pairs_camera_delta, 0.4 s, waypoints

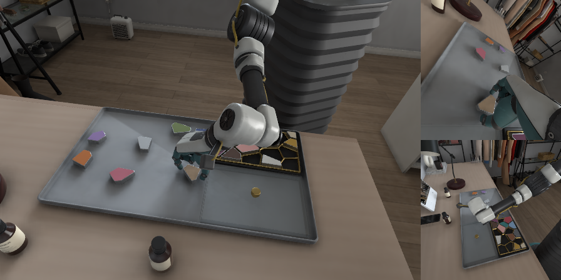R -50 79 664, -5 71 70, -88 -36 30, 34, tips 15 13 124, 15 80 126, 6 43 74, -10 40 66, -22 39 59. Base. Camera 544, 5 -71 -70

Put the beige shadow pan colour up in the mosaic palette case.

position x=+0 y=+0 z=+0 grip=-12 thumb thumb_x=+0 thumb_y=+8 thumb_z=+0 index index_x=+0 index_y=-9 index_z=+0 middle middle_x=+0 middle_y=+0 middle_z=+0 ring ring_x=+0 ring_y=+0 ring_z=+0 little little_x=+0 little_y=+0 little_z=+0 | base forward=+0 left=+0 turn_left=+0.0
